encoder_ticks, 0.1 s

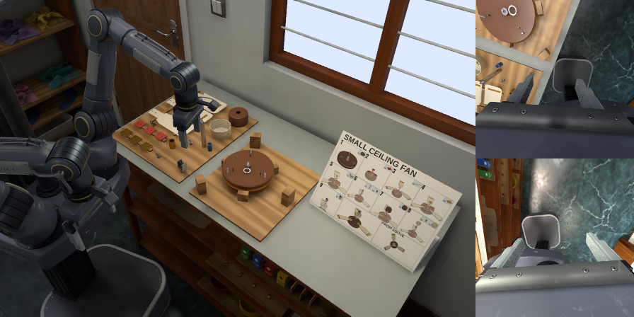R joints -4 7 15 90 -21 90 20, 395 -207 400, 0 0 -100, 0 -100 0, 110. L joints -9 9 -2 98 -20 77 11, 408 243 327, -1 0 -100, -2 -100 0, 74. Torso joints 576. Base. Camera 948 -627 1201, -29 66 -69, 92 39 -1
2004,2125,2217,3074,1813,3072,2276,110,1942,2148,2020,3165,1821,2919,2171,74,576,0,0,2048

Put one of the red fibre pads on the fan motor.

2004,2125,2217,3074,1813,3072,2276,110,2019,2138,1975,3180,1820,2874,2042,54,576,0,0,2048
